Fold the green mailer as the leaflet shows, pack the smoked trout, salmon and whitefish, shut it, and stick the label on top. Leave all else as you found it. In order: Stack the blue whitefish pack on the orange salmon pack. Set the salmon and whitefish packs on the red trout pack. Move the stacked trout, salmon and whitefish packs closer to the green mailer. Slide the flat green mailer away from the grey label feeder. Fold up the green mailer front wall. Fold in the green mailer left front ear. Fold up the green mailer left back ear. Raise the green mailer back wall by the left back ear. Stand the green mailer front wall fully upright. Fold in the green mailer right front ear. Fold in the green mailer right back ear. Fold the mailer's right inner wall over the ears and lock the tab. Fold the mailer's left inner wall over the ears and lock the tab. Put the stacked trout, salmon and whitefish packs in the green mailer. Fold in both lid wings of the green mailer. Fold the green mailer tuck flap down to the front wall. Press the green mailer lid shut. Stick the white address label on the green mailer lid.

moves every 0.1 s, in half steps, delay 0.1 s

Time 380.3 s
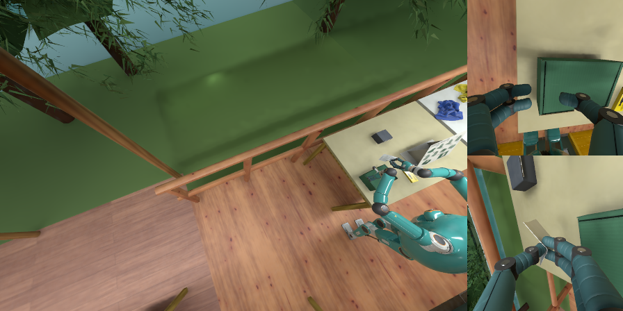C567 R834852366487570570518571432000t500494644i512503646m488504645e915830331 L791864339519598508590479539038t500528630i512473630m488474630e744814268

R469506392509496490500e446494496
R469508392509494490500e440466496
R472506399509494490500e438448497
R483504438e457462496
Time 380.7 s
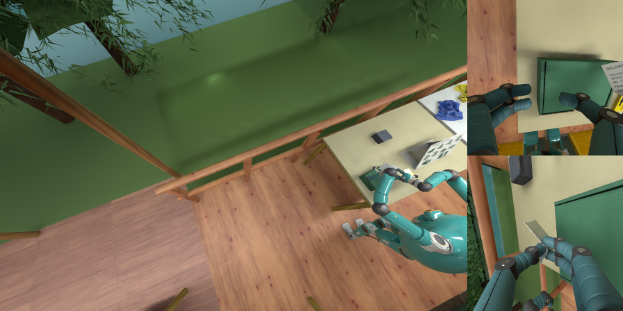C567 R827853344489565575526575439000t500494645i512503646m488504645e902824330 L791864339519598509590479539038t500528630i512473630m488474630e744814268

hold
hold
hold
hold
